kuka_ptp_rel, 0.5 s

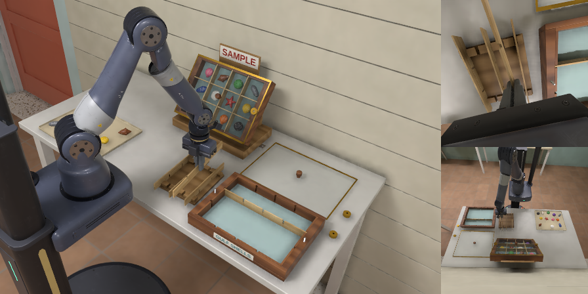R joints 26 42 105 0 32 -34, 400 -168 896, 1 0 -100, 13 -99 0, 3. Torso joints 575. Base. Camera -460 -880 1840, 64 47 -61, 61 -79 3

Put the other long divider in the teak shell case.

PTP_REL {A1 9.14, A2 0.43, A3 -3.58, A4 0.42, A5 2.85, A6 -29.36}
GRIP(0.3)
